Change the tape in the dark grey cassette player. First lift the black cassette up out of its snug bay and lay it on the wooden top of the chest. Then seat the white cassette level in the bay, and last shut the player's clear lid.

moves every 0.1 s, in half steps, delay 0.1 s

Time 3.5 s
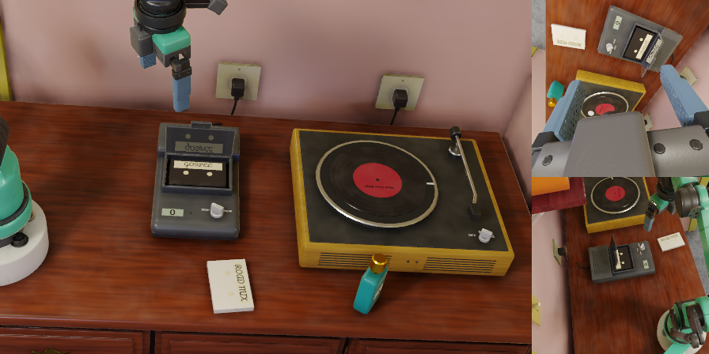C543 R485653446505599513445492583076

hold
R501504502499490498500
R501512504498474494500
R503520508496454491500
R503528510495436486500
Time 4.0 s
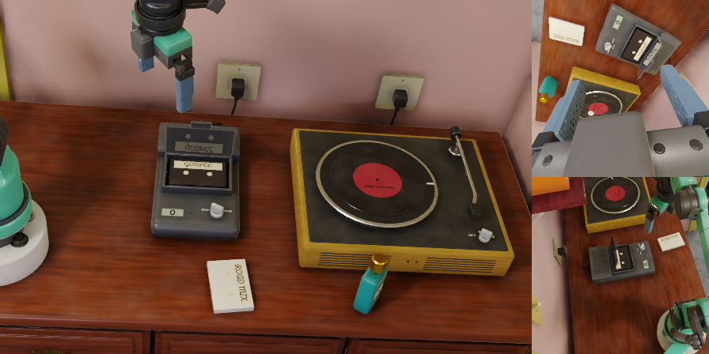C543 R485656447506599513431495572076

R504532512494424485500
R505534514493420483500
R505534514493422483500
R504534512494422485500
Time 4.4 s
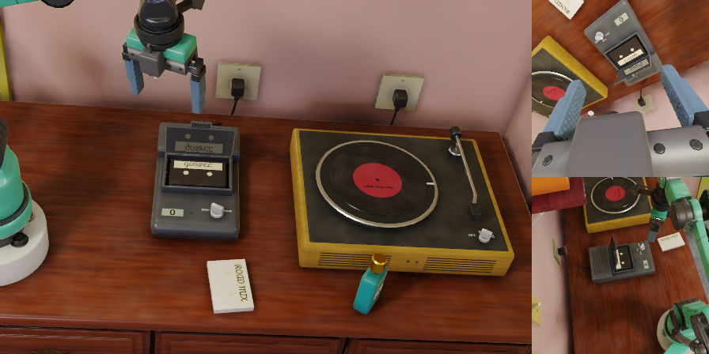C543 R486662450510599512405506531076

R502534513494420485500
R504534515493420483500
R505540516490420483500
R505546516488422484500
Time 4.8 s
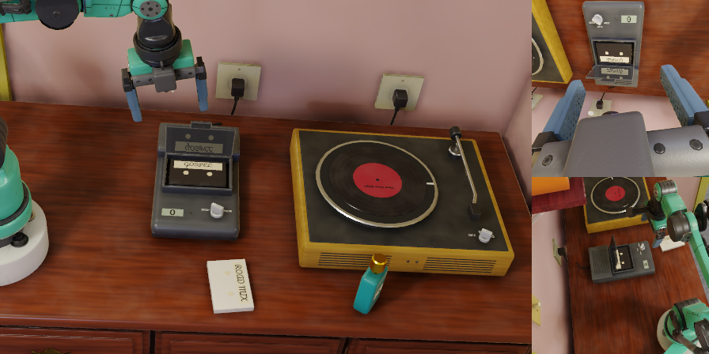C543 R486669453514598514405518474076

R503550518487422482500
R504552519487422482500
R504554519485422484500
R505558521485422484500
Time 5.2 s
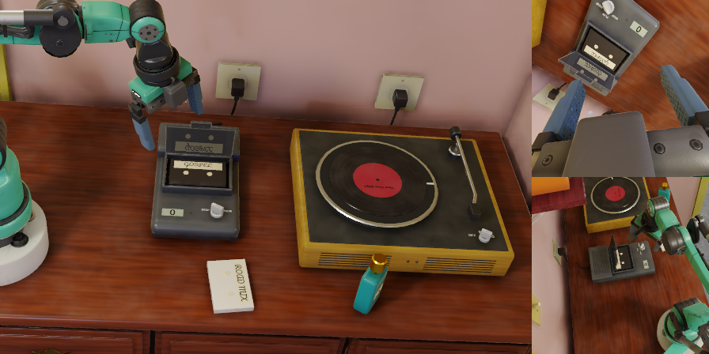C543 R487680456519597514437523426076

R505570524485426484500
R507590527487426482500
R506588525489436486500
R501568519490454490500
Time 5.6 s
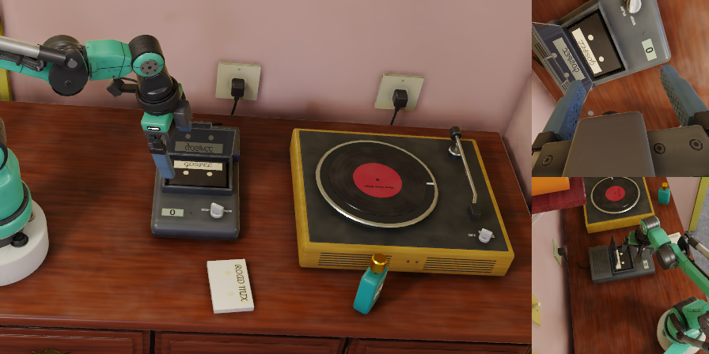C543 R489696462523596515487519403076

R501542512494472495500
hold
R500504500500498500500
hold
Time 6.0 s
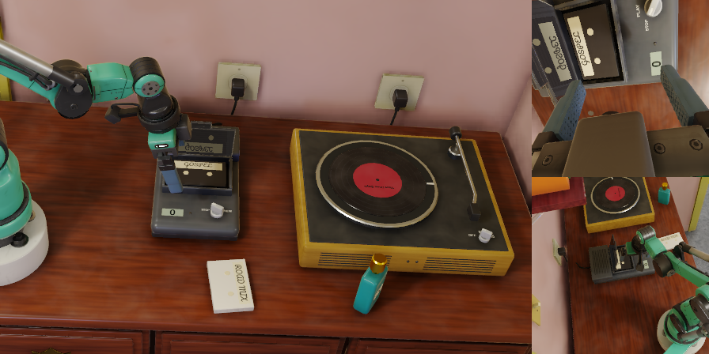C543 R489704464523596516505515401076

R500500500500500500460
R508504501498500504460
R522514503496500511460
R532522503494500515500
R534524502494498515463
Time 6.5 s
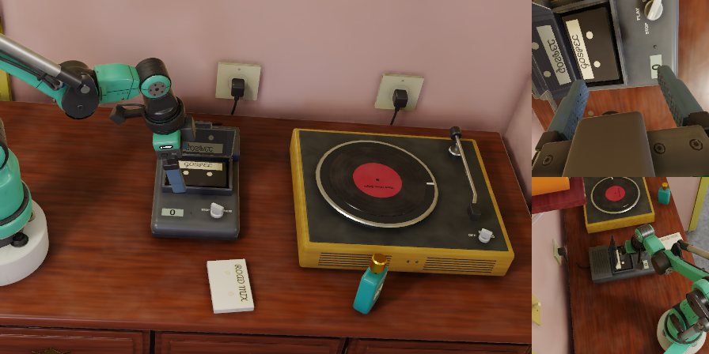C543 R492706464519597514504513401048

R534522502492498516500
R534524505493498518500
R534524505493500518500
R532524503492500516500
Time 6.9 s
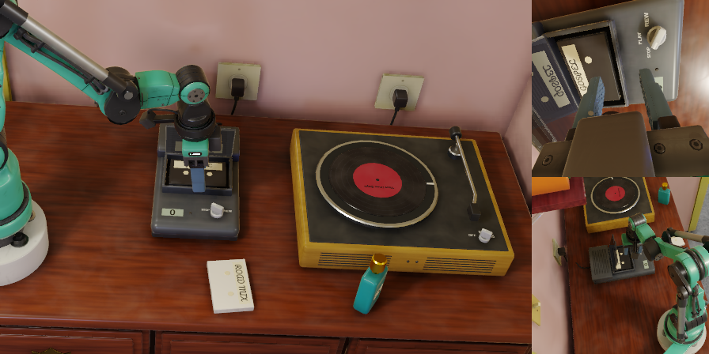C543 R498710465508599509504509401035

R526522501494500512500
R513520500
R503516500
R500512500
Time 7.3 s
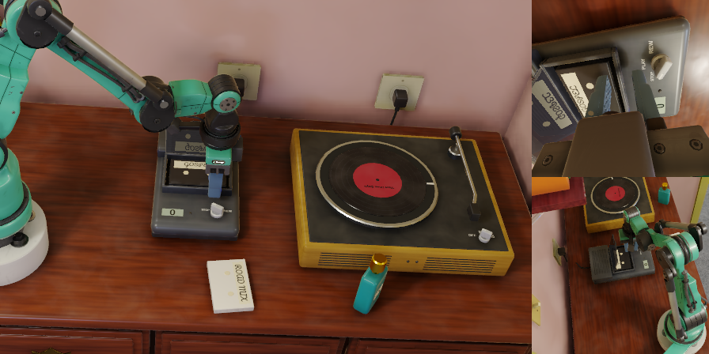C543 R503715465500600506503506400022

R498508504
R493502508
R490502510
R490502510
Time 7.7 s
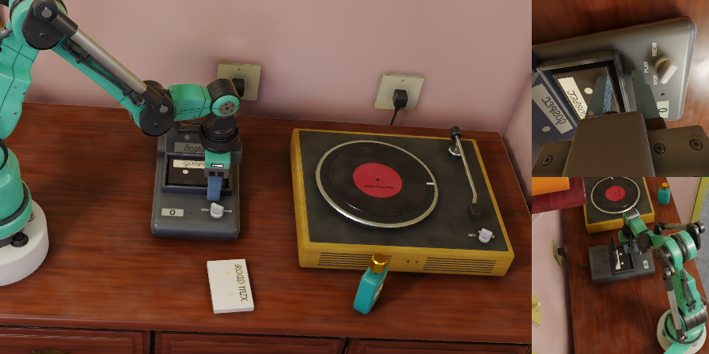C543 R502716466500600506503506400022

R493502508
hold
hold
hold
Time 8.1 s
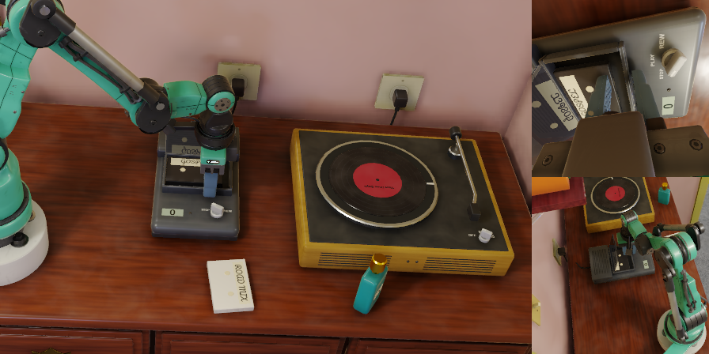C543 R501716467500600506503506400022

R500498500500498500500
R505494496500496500500
R519496486500496500500
R531498477
R524504482
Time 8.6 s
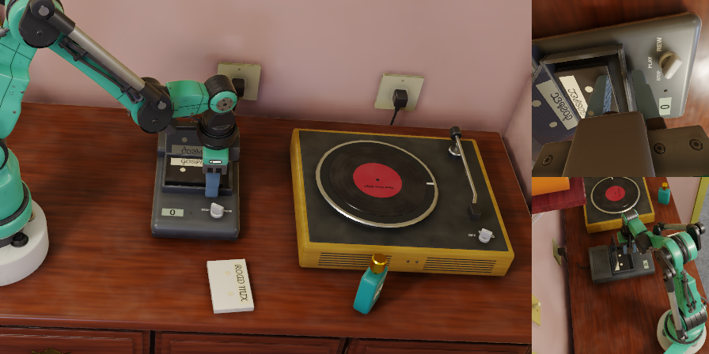C543 R504716465500600506506506400022

R510508493
R500510500
R501510502
hold
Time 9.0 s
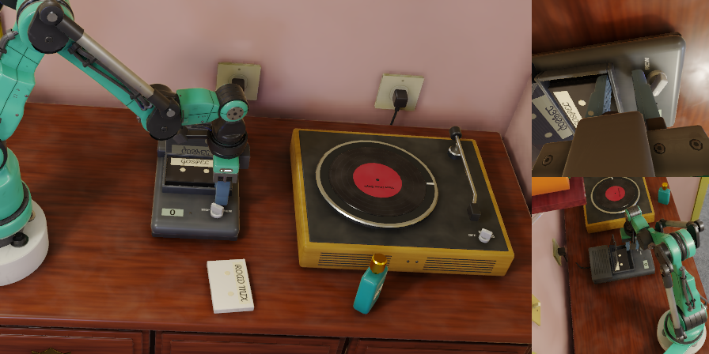C543 R506717464500600506506506400022

R500502500
hold
hold
R500502503
R501502504500498500500
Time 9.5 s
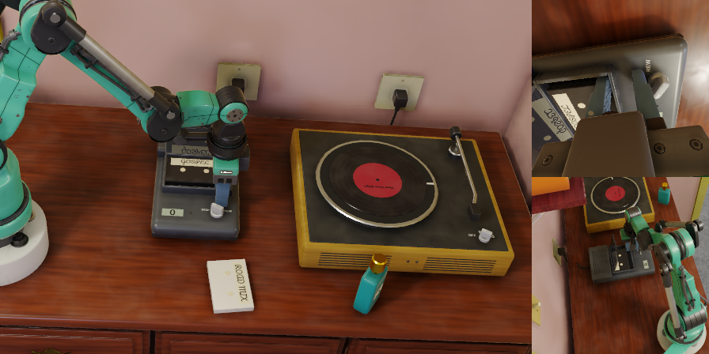C543 R506718464500600506506506400022

R501498504
R501494504500498500500
R500492507500498500500
R500492507500498500500
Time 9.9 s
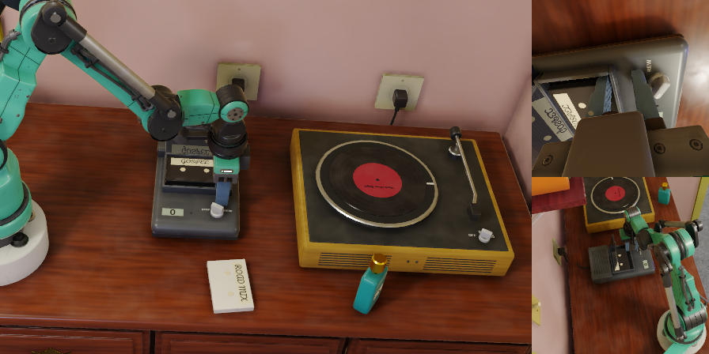C543 R506717464500600505507505400022

R500490507500498500500
R500490507500498500500
R500490507
R502490509500498500500
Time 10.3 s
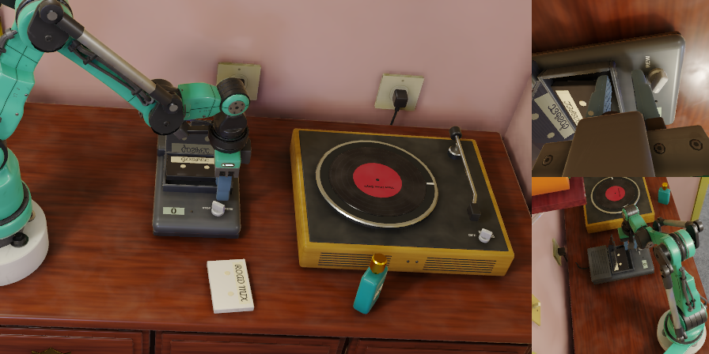C543 R506716465500600505508505400022

R502490509
R500490510503496500500
R502490509503494500500
R504492509500492500500
